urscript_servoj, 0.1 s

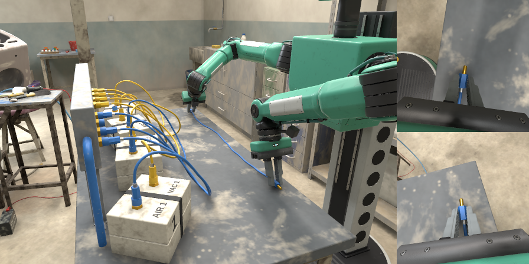R joints 106 81 -123 120 -122 98 -44, 429 -551 824, -5 -57 -82, -100 8 0, 15. L joints 101 37 -116 127 -95 90 -2, 429 200 821, 1 35 -94, 100 -2 0, 15. Torso joints 535. Base. Camera 892 829 1270, -32 -88 -36, -94 35 -1
servoj([1.8418, 1.4107, -2.1534, 2.0984, -2.1240, 1.7151, -0.7638]) # right
rq_move(220) # right
servoj([1.7581, 0.6400, -2.0161, 2.2119, -1.6660, 1.5690, -0.0340]) # left
rq_move(220) # left
set_torso([0.535])
set_base([0.000, 0.000, 0.0000])

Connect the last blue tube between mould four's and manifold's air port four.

servoj([1.8894, 1.4172, -2.1122, 2.1213, -2.0740, 1.7770, -0.7716]) # right
rq_move(254) # right
servoj([1.8027, 0.6310, -1.9822, 2.2151, -1.6024, 1.5955, -0.0434]) # left
rq_move(254) # left
